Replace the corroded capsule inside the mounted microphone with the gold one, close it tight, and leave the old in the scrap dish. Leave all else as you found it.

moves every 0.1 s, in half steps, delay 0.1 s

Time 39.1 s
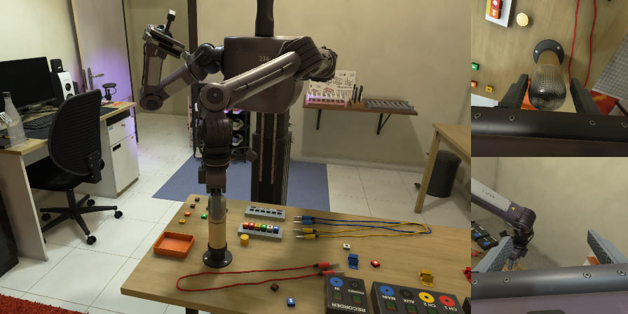C522 R454517492530509405415457469110e415573595 L490614431500600500493500400062e550519482

L521520536508586497500e455538515
L521520536507558496500e451540517
L521522536506528494500e452542514
hold
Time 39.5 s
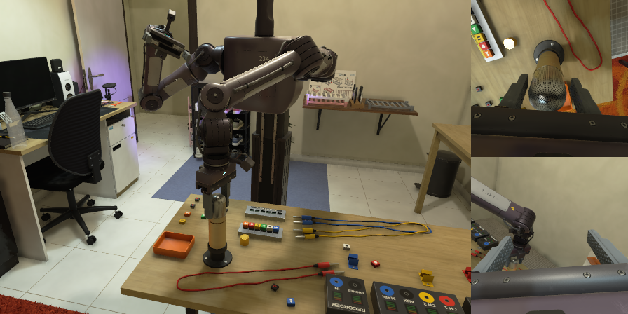C522 R454517492530509405415457469110e415573595 L490614431500600500442501418062e550519482

L521522536507504496500
L521522536
L521522536
hold
hold
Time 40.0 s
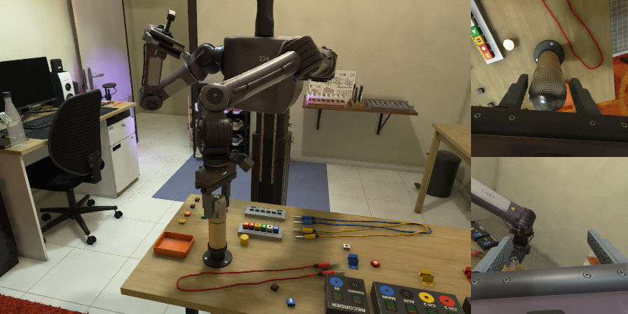C522 R454517492530509405415457469110e415573595 L490614431500600501442501419062e550519482

hold
L522522538
hold
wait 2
R512520492503504498460 L518520536504504495460
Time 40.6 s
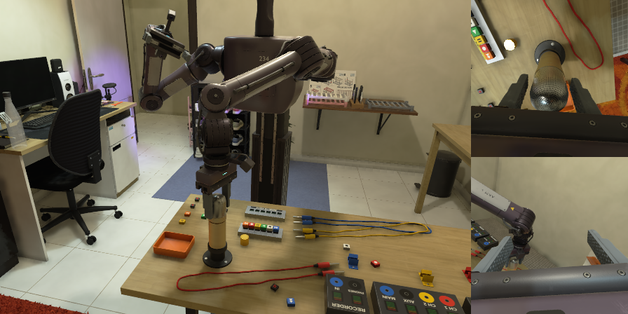C522 R454517492530509405415457469110e415573595 L491614431500600501442501419062e550519481

R520546473508508495460 L518518536504504495460
R529568460513512491460 L520518535507504496460
R533582452517514489500e520524456
R538588452517516489500e527534449
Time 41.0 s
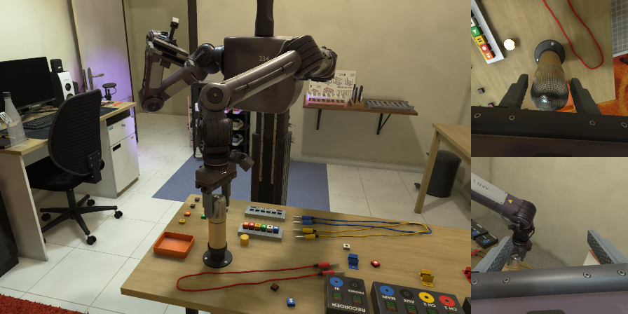C522 R457527485525514404412462471109e416574594 L491614432500600500442500419062e550518482

R540592458518516488460e531536449 L520520535505498497500
R542594466520516490466e539540453 L519520537506476494500
R545596474520518490500e547544458 L519520540506448494500
R547598481520518487500e549544469 L518522546506422494500
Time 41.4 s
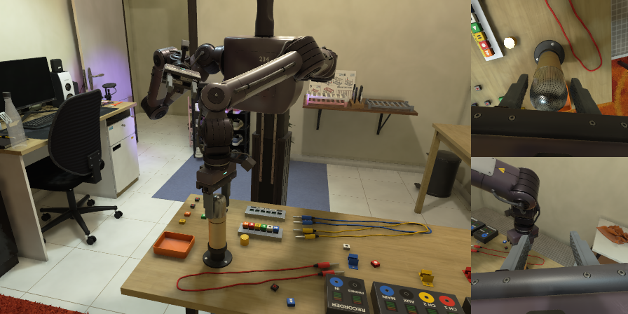C522 R465547475515525404406473478051e421581587 L491614431500600500450501413062e550519481

R549600487520518487500e550540477 L519524547505404492460
R550600492521518489500e542534487 L519524547505398492490
R552600500521518489500 L517522549505396492490e450542518
R554602510521518489500 L517522549505396492490e447532525
